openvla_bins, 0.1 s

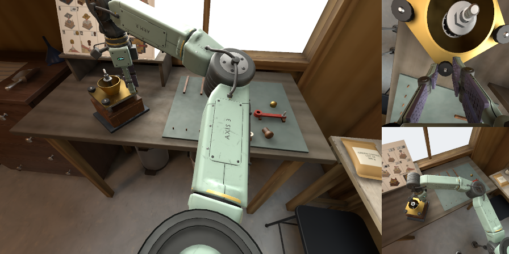R -215 -150 606, 0 66 75, -23 -73 65, 24. Base. Camera 487, 0 -66 -75

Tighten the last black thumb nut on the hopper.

128 128 128 128 149 152 0 128 128 128
